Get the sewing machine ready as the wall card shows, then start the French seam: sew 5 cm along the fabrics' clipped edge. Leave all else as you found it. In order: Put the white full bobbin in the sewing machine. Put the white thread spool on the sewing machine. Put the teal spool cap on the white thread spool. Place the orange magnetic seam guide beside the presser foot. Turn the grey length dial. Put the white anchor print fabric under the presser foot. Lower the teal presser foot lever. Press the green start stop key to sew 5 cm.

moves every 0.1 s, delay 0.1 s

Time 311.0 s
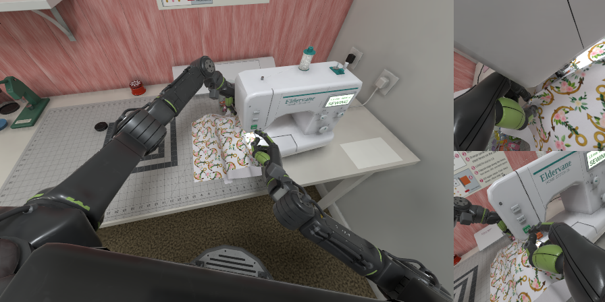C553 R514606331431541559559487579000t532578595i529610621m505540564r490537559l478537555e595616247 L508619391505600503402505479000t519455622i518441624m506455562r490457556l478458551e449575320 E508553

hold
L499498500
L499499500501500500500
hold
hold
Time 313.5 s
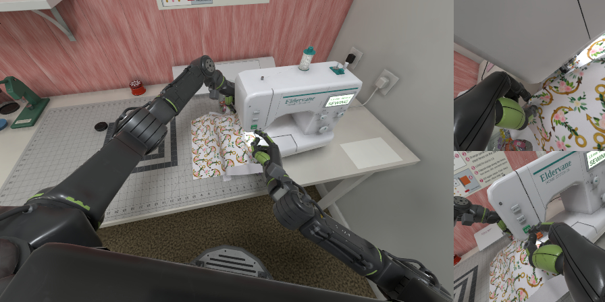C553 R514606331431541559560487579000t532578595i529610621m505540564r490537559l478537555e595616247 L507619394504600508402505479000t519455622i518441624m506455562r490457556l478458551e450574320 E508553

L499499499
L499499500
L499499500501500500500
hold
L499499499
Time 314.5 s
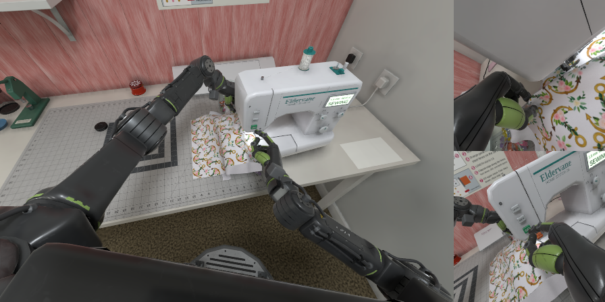C553 R514606331431541559559487579000t532578595i529610621m505540564r490537559l478537555e595616247 L507619395503599510402505479000t519455622i518441624m506455562r490457556l478458551e450574320 E508553

L499499500501500500500
hold
hold
hold
hold
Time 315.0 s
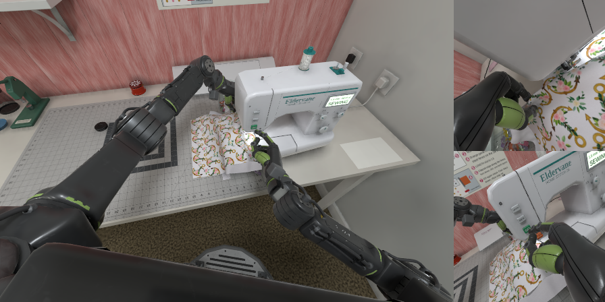C553 R514606331431541559559487579000t532578595i529610621m505540564r490537559l478537555e595616247 L507619395503599511402506479000t519455622i518441624m506455562r490457556l478458551e450574320 E508553

hold
hold
hold
L499499499
L499499500501500501500
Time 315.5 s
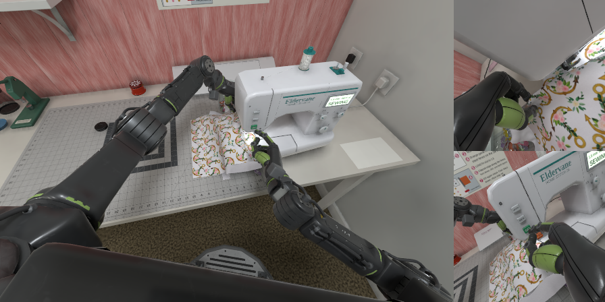C553 R514606331431541559559487579000t532578595i529610621m505540564r490537559l478537555e595616247 L507619395503599511402505479000t519455622i518441624m506455562r490457556l478458551e450574320 E508553

L499498501
hold
L499499500501501500500
hold
L500499500501500500500
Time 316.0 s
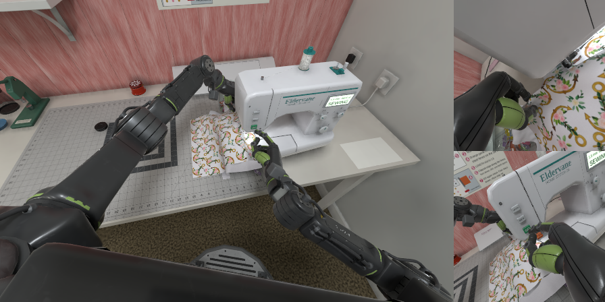C553 R514606331431541559559487579000t532578595i529610621m505540564r490537559l478537555e595616247 L506619396502599512402505480000t519455622i518441624m506455562r490457556l478458551e450574320 E508553

L500498500
L499498500501500500500
L499499500
L499499500501500500500
L500498500
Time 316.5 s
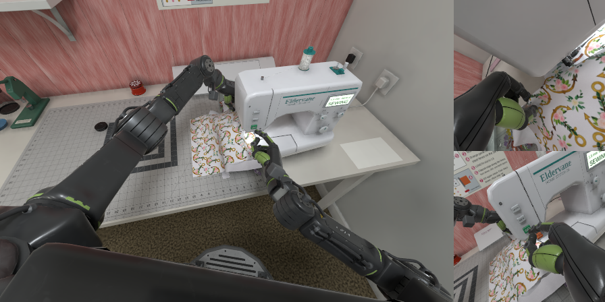C553 R514606331431541559559487579000t532578595i529610621m505540564r490537559l478537555e595616247 L506619397502599514402505480000t519455622i518441624m506455562r490457556l478458551e450574320 E508553

L499499500501500500500
L499499500
L499499500
L500498500501500500500
hold
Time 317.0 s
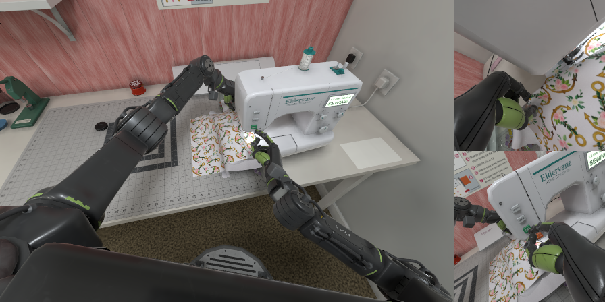C553 R514606331431541559559487579000t532578595i529610621m505540564r490537559l478537555e595616247 L506619398502599515402505480000t519455622i518441624m506455562r490457556l478458551e450574320 E508553

L499499500
hold
L500499499501500500500
L499499499
L499499500
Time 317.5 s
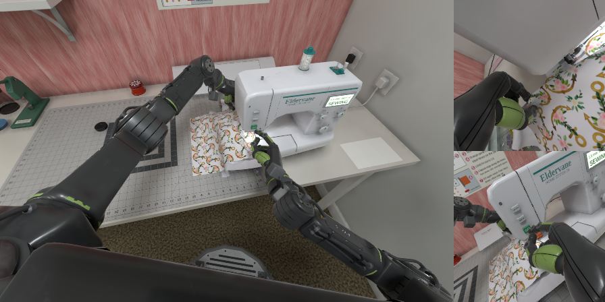C553 R514606331431541559559487579000t532578595i529610621m505540564r490537559l478537555e595616247 L506619398502599516402505480000t519455622i518441624m506455562r490457556l478458551e450574320 E508553

hold
hold
L499499500501500500500
hold
hold
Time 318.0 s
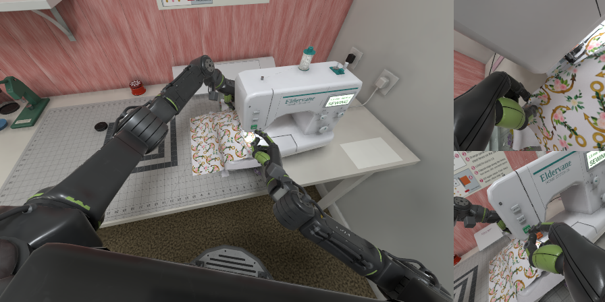C553 R514606331431541559559487579000t532578595i529610621m505540564r490537559l478537555e595616247 L506619399502599517402505480000t519455622i518441624m506455562r490457556l478458551e451573320 E508553

L499499499
L499499500501500501500
hold
L500498500
hold
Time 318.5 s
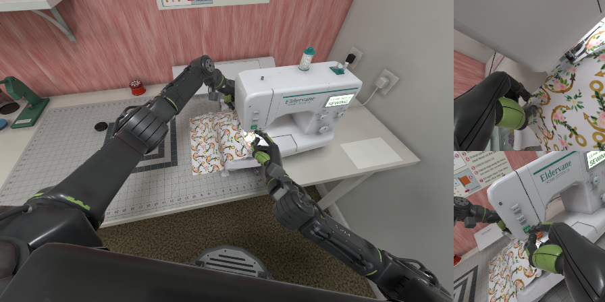C553 R514606331431541559559487579000t532578595i529610621m505540564r490537559l478537555e595616247 L506619399501598518402505480000t519455622i518441624m506455562r490457556l478458551e451573320 E508553

hold
L499499499501500500500
L499499500
hold
R499500502 L500498500
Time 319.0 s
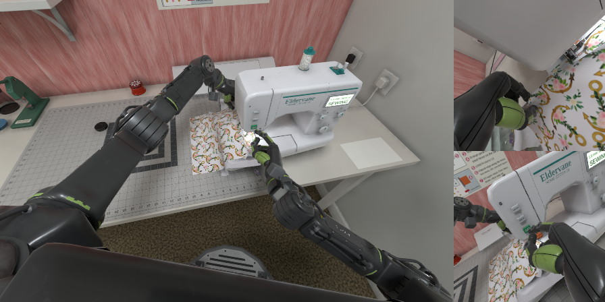C553 R514606331431541559559487579000t532578595i529610621m505540564r490537559l478537555e595616247 L506619400501598518402505480000t519455622i518441624m506455562r490457556l478458551e451573320 E508553

R498500506 L499498500501500500500
R498499507
R498498506
R498499506 L500499499
R499499505
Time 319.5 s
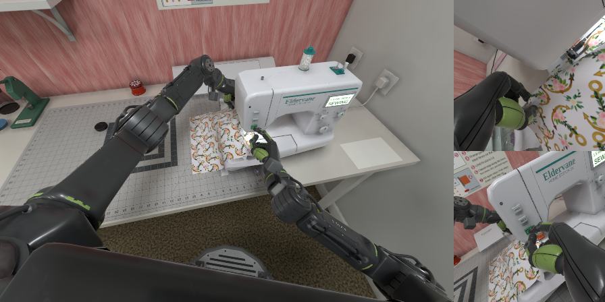C553 R514607335431541559559487579000t532578595i529610621m505540564r490537559l478537555e594616249 L506619400501598519402505480000t519455622i518441624m506455562r490457556l478458551e451573320 E508553

hold
R498500501
R499500497
R500500493
R501499490
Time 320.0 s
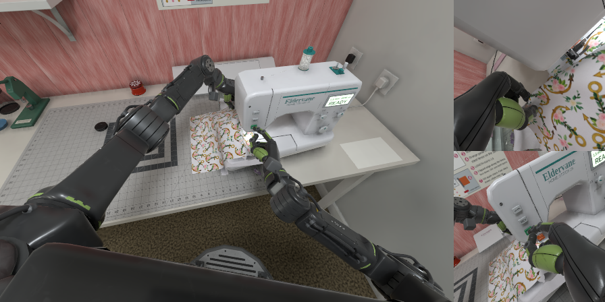C553 R514607335431541559560487579000t532578595i529609622m505540564r490537559l478537555e593616249 L506619400501598519402505480000t519455622i518441624m506455562r490457556l478458551e451573321 E508553

R502499488
R502499486e507498493
R502499486
R501499491
hold
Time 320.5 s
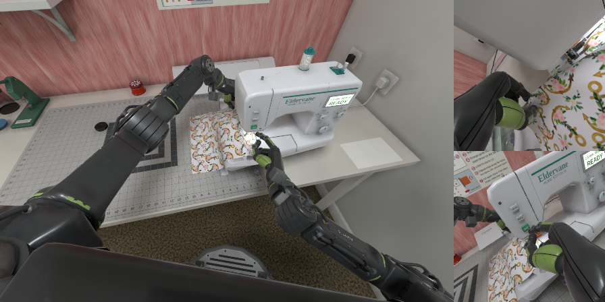C553 R515606328431541559560487579000t532578595i529610621m505540564r490537559l478537555e596616245 L506619400501598519402505480000t519455622i518441624m506455562r490457556l478458551e451573321 E508553

R499499499
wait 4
R499498499
hold
hold
hold
R499499505500499500500
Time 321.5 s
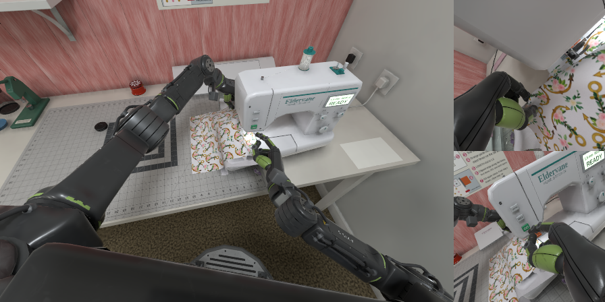C553 R515606328431541559559487579000t532578595i529610621m505540564r490537559l478537555e596616245 L506619400501598519402505481000t519455622i518441624m506455562r490457556l478458551e451573321 E508553

R497499511
R497499513
R497499511
R498499508
R499499506 L499498499501500500500
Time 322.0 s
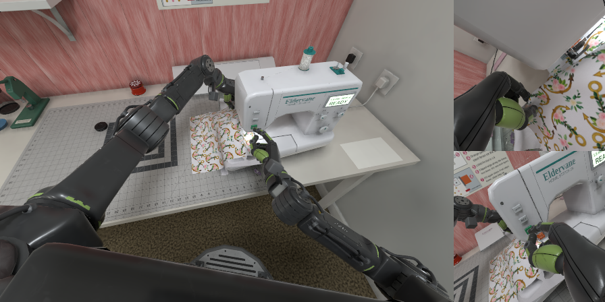C553 R514606334430541558559487580000t532578595i529610621m505540564r490537559l478537555e594616248 L506619400501598519402505480000t519455622i518441624m506455562r490457556l478458551e451573320 E508553

hold
R500499499 L499499500
R500500493
R502500487e506498494 L500499500501500500500
R501499492
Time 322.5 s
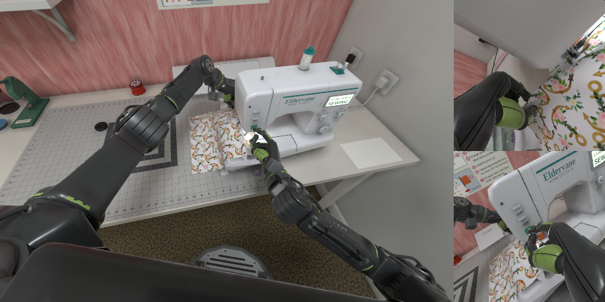C553 R514607333430541558559487580000t532578595i529610621m505540564r490537559l478537555e594616248 L506619401501598520402505481000t519455622i518441624m506455562r490457556l478458551e451573320 E508553

R499498502 L499499499
R497499508 L499499500501500500500
R497499509
L499499500
hold
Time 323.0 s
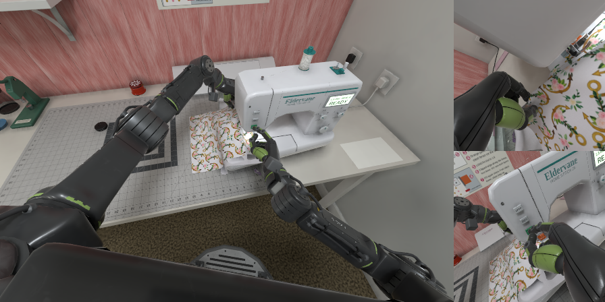C553 R513606335430541559559487580000t532578595i528609622m505540564r490537559l478537555e594615250 L505619401501598521402505480000t519455622i518441624m506455562r490457556l478458551e451573321 E508553

R500500496
R501499492
R502499489
R502499487
R502499486
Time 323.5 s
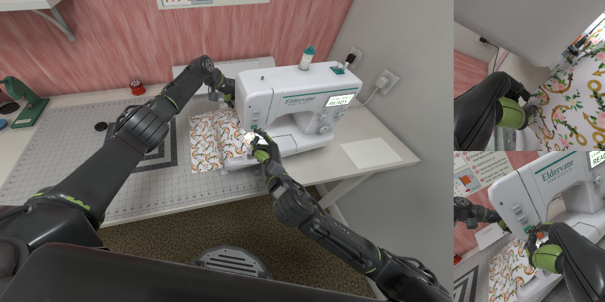C553 R514606331430541558559487580000t532578595i529610621m505540564r490537559l478537555e595616248 L505619401501598521402505480000t519455622i518441624m506455562r490457556l478458551e451573320 E508553

R502499487
R501499492
hold
hold
L500496499t499484493i501518492
L500494499t498494497i500510496m500501503r499501502l500501501
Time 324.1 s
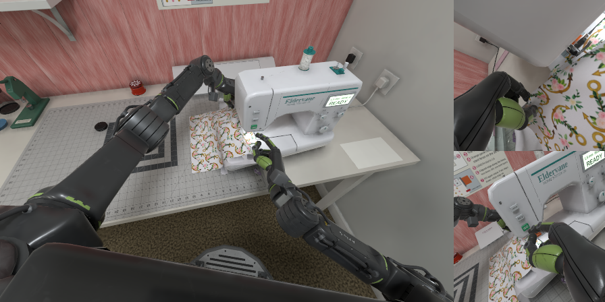C553 R515606327430541558559487580000t532578595i529610621m505540564r490537559l478537555e596616244 L505619401501598521402505480000t519455622i518441624m506455562r490457556l478458551e451573321 E508553

Lt497513502i499494501m500502507r500502506l501502505
Lt497527503i499483502m500500507r500501506l500501506
Lt497529503i498480502m500500505r500502508l501502507
Lt499519501
Li500495500m500501505
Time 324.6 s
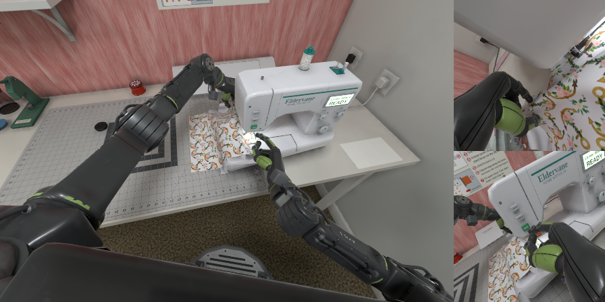C553 R515606328430541558559487580000t532578595i529610621m505540564r490537559l478537555e596616244 L505618401501598521402505480020t515477624i515428626m506456570r490458562l478460557e451572321 E508553

Lt500501500
Lr500500501
hold
hold
L499498499
L499494499
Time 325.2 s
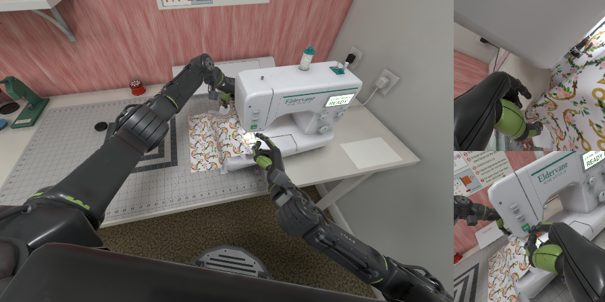C553 R515606328430541558559487580000t532578595i529610621m505540564r490537559l478537555e596616244 L505618401501598521402505480029t515484625i515423626m506457574r490460566l479461559e451572321 E508553

L499490499
L500485498
L499479498
L495474498
L490470497
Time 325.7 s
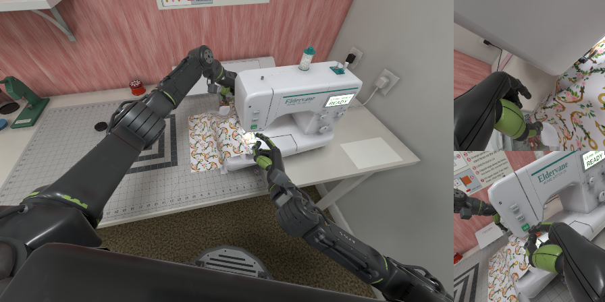C553 R515606328430541558559487580000t532578595i529610621m505540564r490537559l478537555e596616244 L505610401501598522402505481029t515484625i515423626m506457574r490460566l479461559e450571321 E508553

L484468493500499499500
L478469489499497496500
L471476483498494492500e456511493
L466482477498491489500
L464487474497490487500
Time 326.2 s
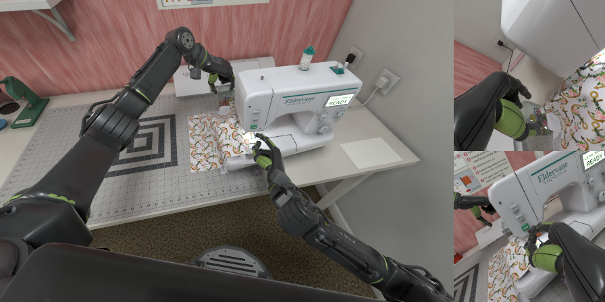C553 R515606327430541558559487580000t532578595i529610621m505540564r490537559l478537555e596616244 L493595396507598521404513474029t515484625i515423626m506457574r490460566l479461559e434572320 E508553

L464489473496490486500
L465490473496490486500
L467491474497490486500
L473493479498491489500
L481495485498494493500
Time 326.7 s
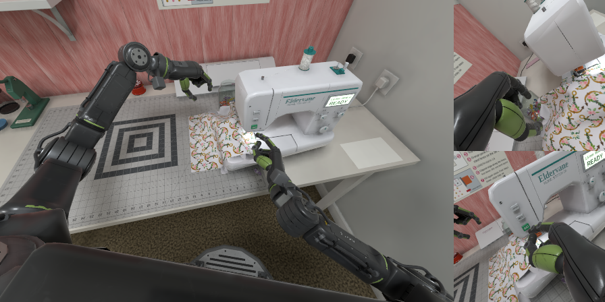C553 R515606328430541558559487580000t532578595i529610621m505540564r490537559l478537555e596616244 L475590382528594520418534455029t515484625i515423626m506457574r490460566l479461559e408583306 E508553

L491497492498497496500
hold
hold
hold
hold
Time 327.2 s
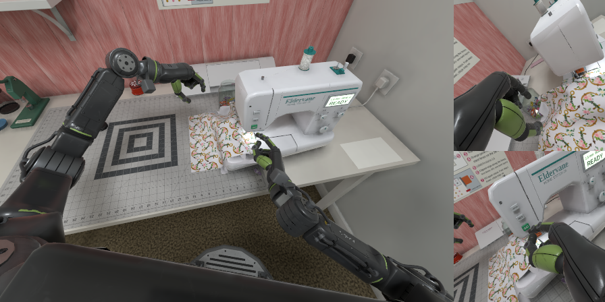C553 R515606328430541558559487580000t532578595i529610621m505540564r490537559l478537555e596616244 L472589379532593519421537451029t515484625i515423626m506457574r490460566l479461559e402585301 E508553

hold
B496499500
B486495500
B472489500
B459484500
B451482499
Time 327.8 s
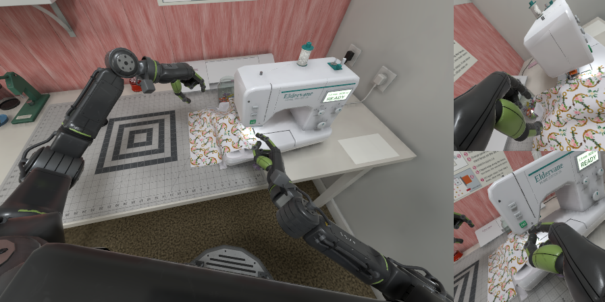C554 R515606326430542558559487580000t532578595i529610621m505540564r490537559l478537555e597616244 L472589378532593519421537450029t515484625i515423626m506457574r490460566l479461559e402585301 E508553

B449481499
B453482500
B462486500
B475491500
B489496500
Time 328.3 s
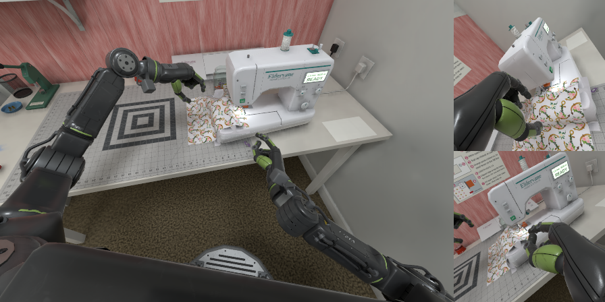C553 R515606328430541559559486580000t532578595i529610621m505540564r490537559l478537555e596616248 L472588380531593520421537451029t515484625i515423626m506457574r490460566l479461559e401585305 E508553

L499502504
hold
hold
hold
hold
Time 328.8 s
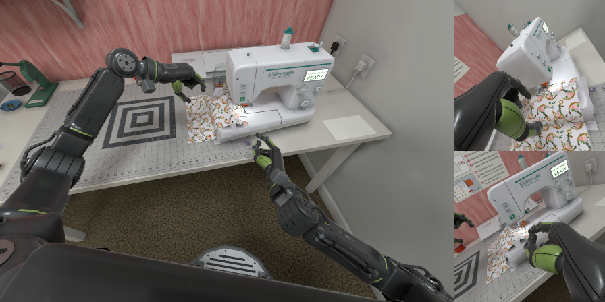C553 R515606328430542558559487580000t532578595i529610621m505540564r490537559l478537555e596616244 L472589379532593519421537451029t515484625i515423626m506457574r490460566l479461559e402585301 E508553

hold
hold
hold
hold
hold
